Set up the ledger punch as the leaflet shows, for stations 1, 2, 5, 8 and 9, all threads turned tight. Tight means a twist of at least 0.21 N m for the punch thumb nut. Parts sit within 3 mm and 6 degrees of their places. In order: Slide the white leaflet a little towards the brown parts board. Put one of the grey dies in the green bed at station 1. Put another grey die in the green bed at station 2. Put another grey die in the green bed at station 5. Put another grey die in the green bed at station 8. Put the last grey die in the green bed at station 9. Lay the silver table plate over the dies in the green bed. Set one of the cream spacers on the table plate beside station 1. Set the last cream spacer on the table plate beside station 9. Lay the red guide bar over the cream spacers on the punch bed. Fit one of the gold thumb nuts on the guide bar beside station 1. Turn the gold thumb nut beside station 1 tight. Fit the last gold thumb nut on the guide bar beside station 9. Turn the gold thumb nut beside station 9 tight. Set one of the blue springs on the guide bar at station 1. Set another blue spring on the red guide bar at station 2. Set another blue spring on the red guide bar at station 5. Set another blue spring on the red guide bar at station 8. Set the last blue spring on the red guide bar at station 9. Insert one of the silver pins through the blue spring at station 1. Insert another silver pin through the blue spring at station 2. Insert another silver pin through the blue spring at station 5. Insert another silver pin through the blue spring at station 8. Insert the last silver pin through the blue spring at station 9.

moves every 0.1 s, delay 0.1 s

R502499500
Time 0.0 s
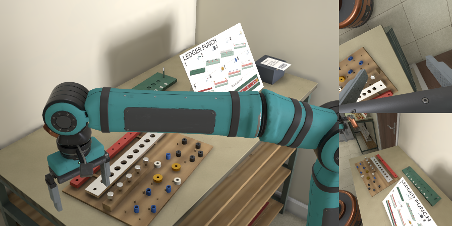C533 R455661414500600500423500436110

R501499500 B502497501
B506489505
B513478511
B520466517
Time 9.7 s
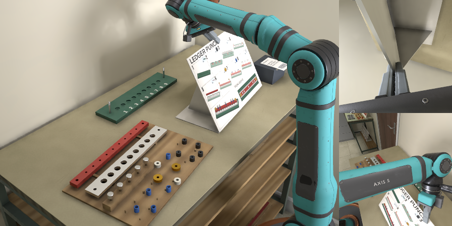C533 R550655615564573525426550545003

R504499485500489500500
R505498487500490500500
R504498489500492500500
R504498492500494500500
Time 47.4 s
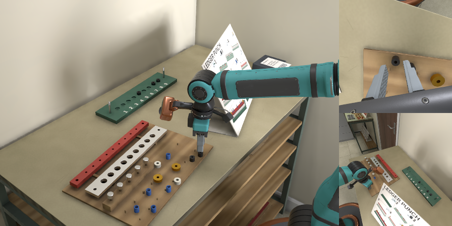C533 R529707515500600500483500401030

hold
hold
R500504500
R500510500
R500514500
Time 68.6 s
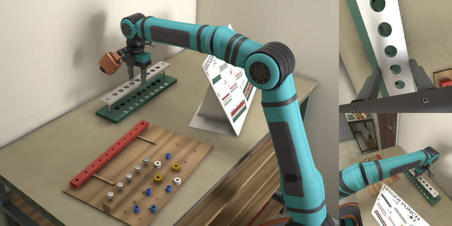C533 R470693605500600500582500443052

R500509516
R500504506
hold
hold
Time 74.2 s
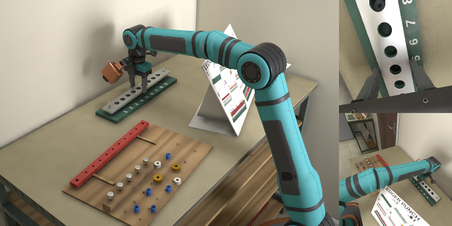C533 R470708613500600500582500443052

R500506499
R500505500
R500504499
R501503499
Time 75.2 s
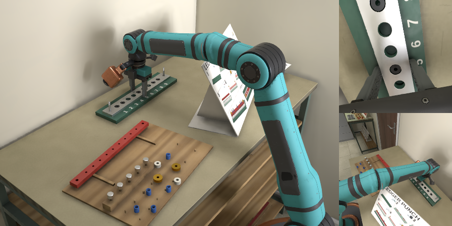C533 R470712613500600499582500443052

R501500499
hold
R500498500
R500491500
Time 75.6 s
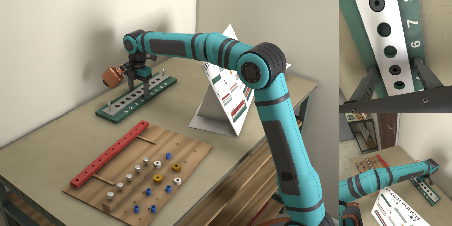C533 R470712613500600500582500443068

R501481497
R504468485
R507459470
R510460450500500500500
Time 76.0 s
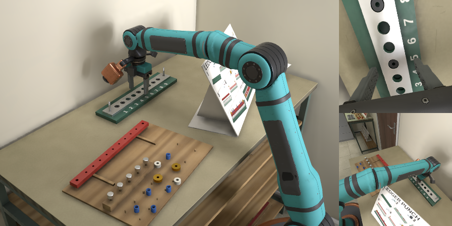C533 R471706611500600500582500443068

R513466434
R515476424
R516482420500500500466
R517487420
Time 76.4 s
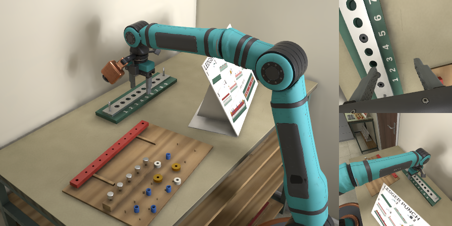C533 R475695588500600501582501443068

R517491420
R517494419499500500500
R517497419
R517500419
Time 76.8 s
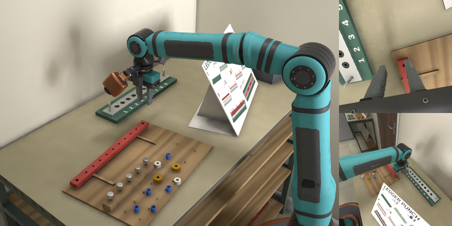C533 R481692561500600501582501443034

R517503419
R517506419
R516509419
R516514421
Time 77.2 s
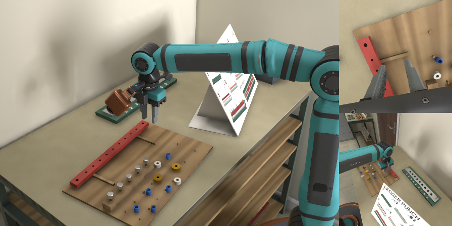C533 R486694533500600501582501443034

R515519424
R514524435
R512527448
R507526467
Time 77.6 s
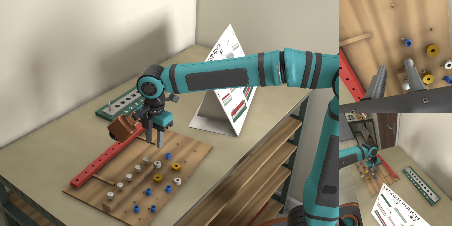C533 R491700508500600501582501443034

R504522481
R502513493
hold
hold
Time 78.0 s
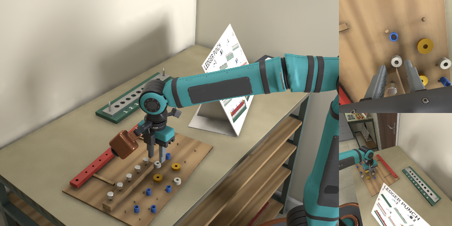C533 R493708501500600500582500443034

R501499500
hold
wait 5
R502504500
R503509500
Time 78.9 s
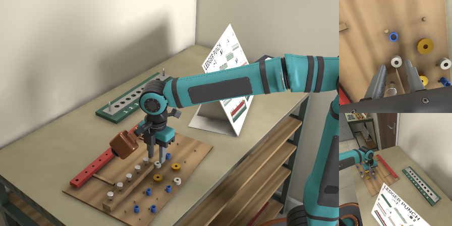C533 R493708501500600500582500443034

R503513499
R503513499
R501510500
R501507500
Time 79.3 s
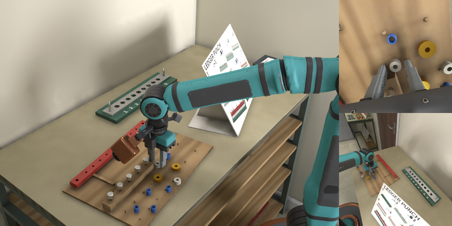C533 R493712501500600500582500443034

hold
R502501500500500500466
hold
hold
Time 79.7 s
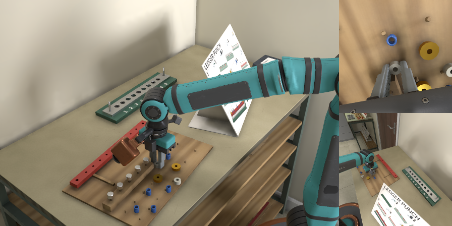C533 R493714501500600500582500443020

hold
R501498500
R501492500
R501483502
R501470514
R501461531
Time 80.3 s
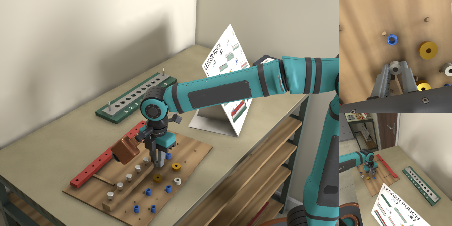C533 R493712502500600500582500443020

R502459553
R502463568
R503470578
R503475581
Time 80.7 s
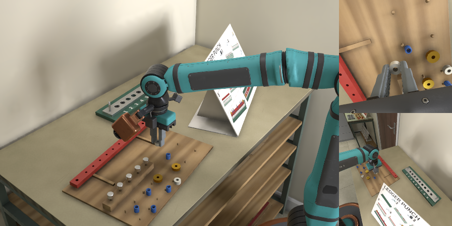C533 R493699516500600499582500443020

R503480583
R503483584
R503485585
R503487585
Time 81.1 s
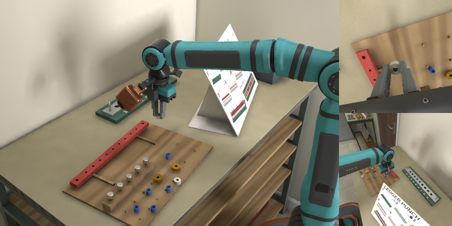C533 R494691544500600499582500443020

R503489585
R503490585
R503492585
R503494586
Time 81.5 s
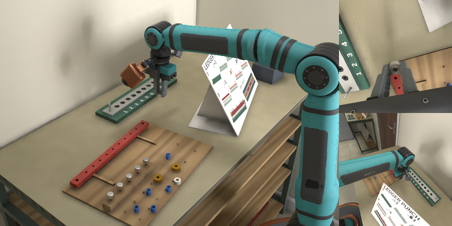C533 R494687573500600499582500443020

R503496586
R503498586
R502500585
R502502585
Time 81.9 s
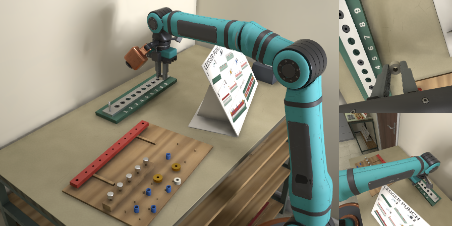C533 R495686603500600499582500443020

R502506584
R502510582
R502516572
R502520559
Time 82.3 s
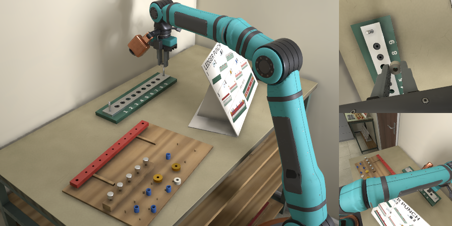C533 R496687632500600499582500443020

R501522539
R501520522
R500512508
R500505501
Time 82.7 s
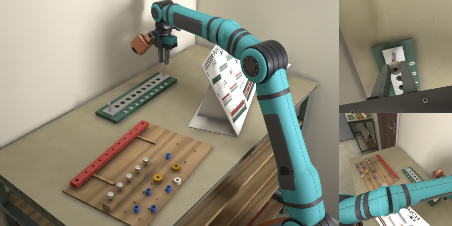C533 R496695649500600499582500443020

hold
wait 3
R499498498
hold
hold
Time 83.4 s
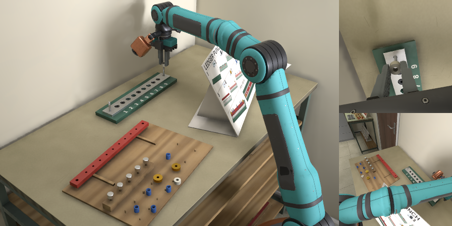C533 R496696650500600500582500443020

hold
hold
R500500498
R500501498
R500503498
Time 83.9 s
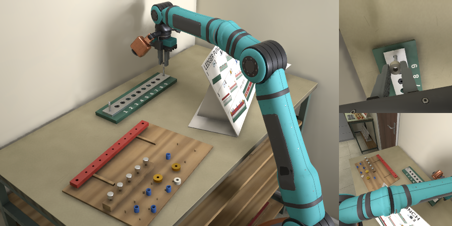C533 R496697649500600500582500443020

R500504499
R500505499
R500505499
R500505498
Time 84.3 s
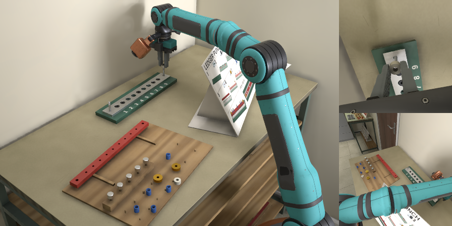C533 R496699649500600500582500443020

R500505498
R500505498
R500505499
R500505499
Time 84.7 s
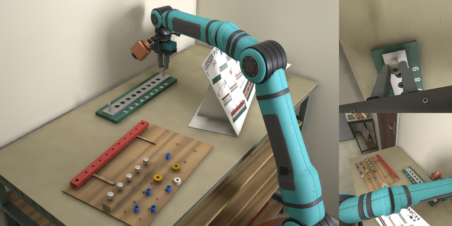C533 R496701649500600500582500443020

R500505499
R500505499
R500504499
R500505499
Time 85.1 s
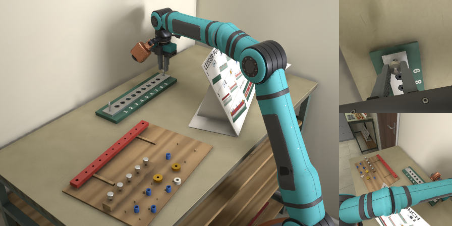C533 R496703649500600500582500443020

R500505498
R500505498
R500505498
R501504499
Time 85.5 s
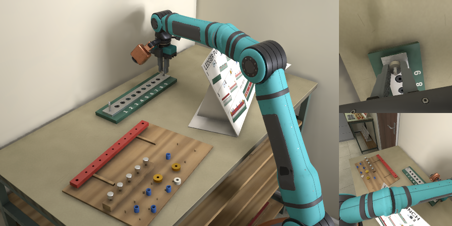C533 R496705649500600500582500443020

R500505499
R500505499
R500505499
R500504499
